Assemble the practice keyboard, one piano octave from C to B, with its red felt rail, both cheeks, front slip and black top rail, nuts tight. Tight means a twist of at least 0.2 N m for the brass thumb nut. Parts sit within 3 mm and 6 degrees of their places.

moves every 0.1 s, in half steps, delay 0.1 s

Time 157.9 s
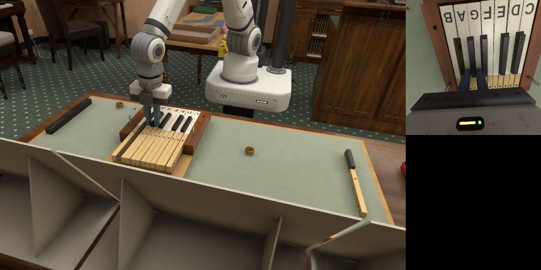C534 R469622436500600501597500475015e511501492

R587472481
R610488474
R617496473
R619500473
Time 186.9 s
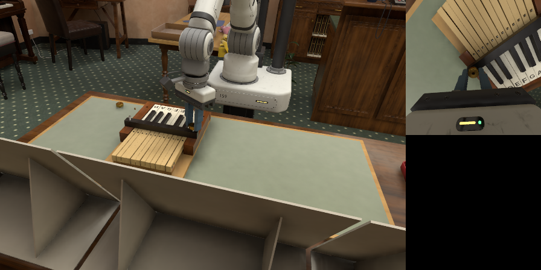C534 R500615422499600500432500573025e527497489

hold
hold
R500502500500526500500
R500502500500554500500
R500502500500584500500
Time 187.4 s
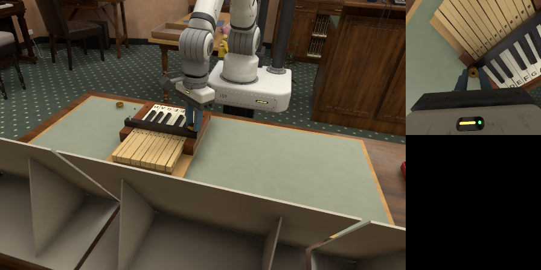C534 R500616422499600500440500580025e527497489

R500502500500602500500
R500502500500612500500
R500502500500614500500
R500502502500614500500
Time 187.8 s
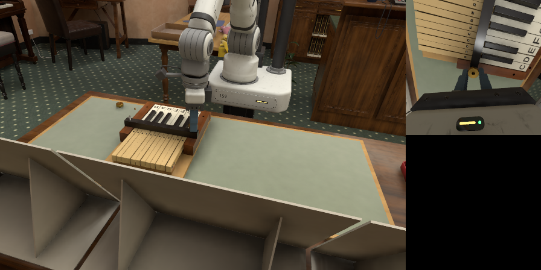C534 R500616422500600500505500600025e527497489

R500502502500614500500
R500500502500614500500
R500500502500614500500
R500500502500616500500
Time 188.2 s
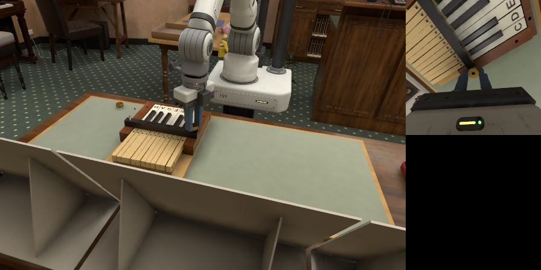C534 R500616422500600500574500568025e527497489

R500500502500614500500
R500500502500614500500
R502500502500614500500
R502500502500614500500
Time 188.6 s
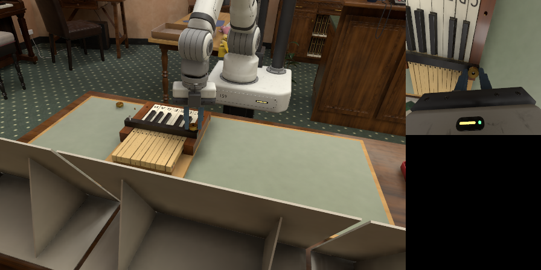C534 R500616422500600499600500495025e527497489

R502500502500608500500
R502500502500584500500
R502500502500558500500
R502500502500542500500
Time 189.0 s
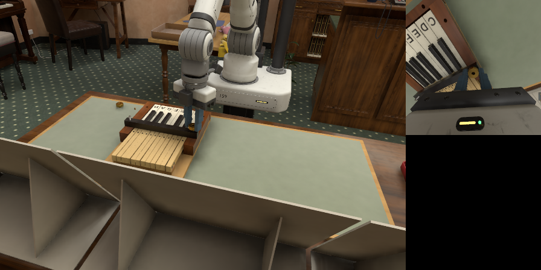C534 R500616422499600499576500435025e527497489

R502500502500538500500
R502500502500538500500
R502500502500538500500
R502500502500538498500
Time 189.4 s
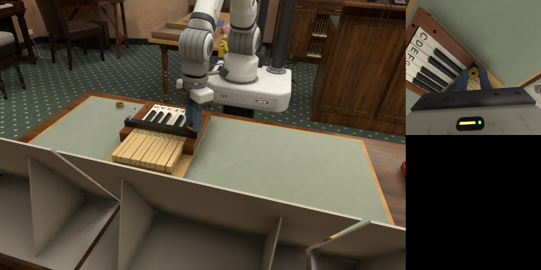C534 R500616422499600499556500417025e527497489

R502500502500538498500
R502500502500538500500
R502500502500536500500
R502500502500536500500
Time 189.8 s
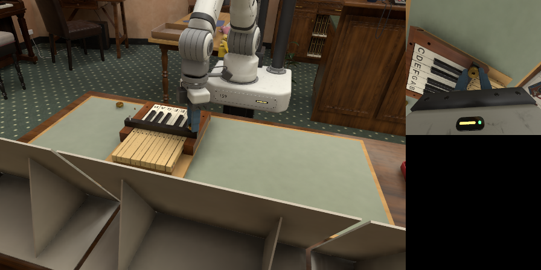C534 R500616422499600499532500405025e527497489

R502500502500538498500
R502500500500538500500
R502500500500538500500
R502500500500538500500
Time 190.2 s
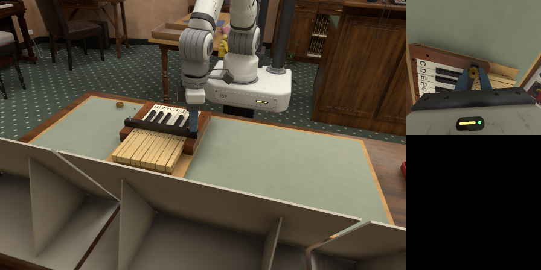C534 R500616422499600499507500400025e527497489

R502500500500538498500
R502500500500536500500
R502500500500536500500
R502500500500538500500
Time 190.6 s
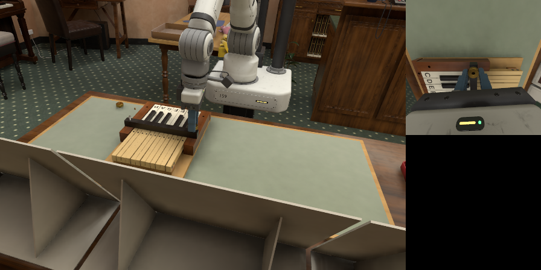C534 R500616422499600500481499402025e527497489

R502500500500538498500
R502500500500538500500
R502500500498538500500
R502500500500536500500
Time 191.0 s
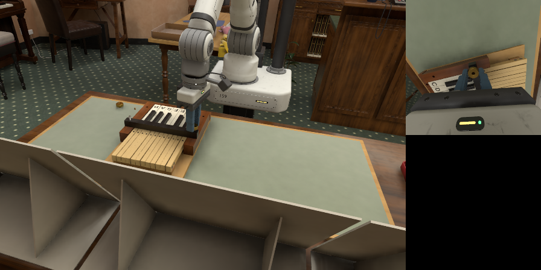C534 R500616422499600500459499409025e527497489

R502500500500542500500
R502500500500566500500
R502500500498588500500
R502500500498580500500
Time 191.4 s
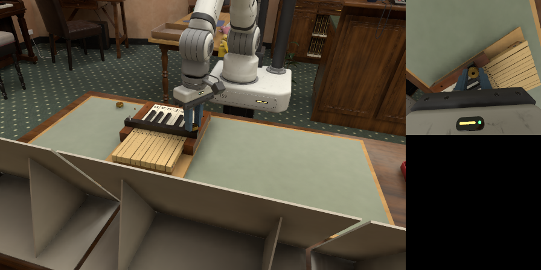C534 R500616422499600500426499433025e527497489

R502500500498558500500
R502500500500542500500
R502500500500538500500
R502500500500536500500
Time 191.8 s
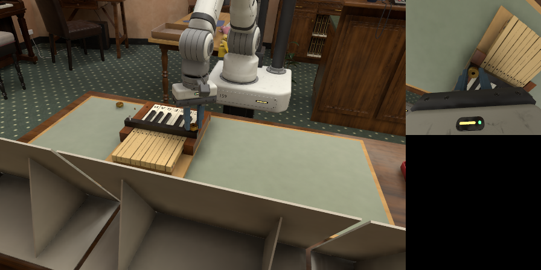C534 R500616422499600500405499468025e527497489

R502500500500536500500
R502500500500532500500
R502500500500526500500
R502500500500522500500
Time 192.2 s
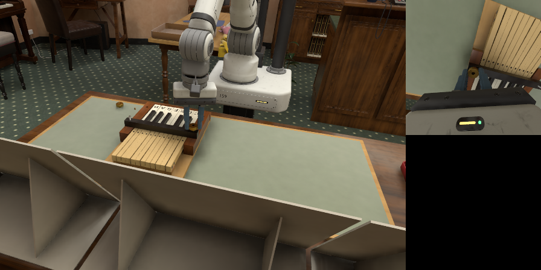C534 R500616422499600500401499489025e527497489

R500500500500522500500
R500500500500522500500
R500500500500522500500
R500500500500514500500
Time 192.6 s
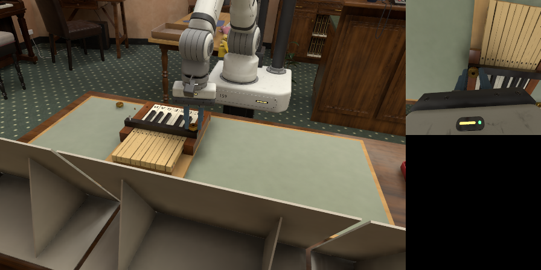C534 R500616422499600500400499506025e527497489

hold
hold
R500500500500500500514
R500500500500500500507
hold
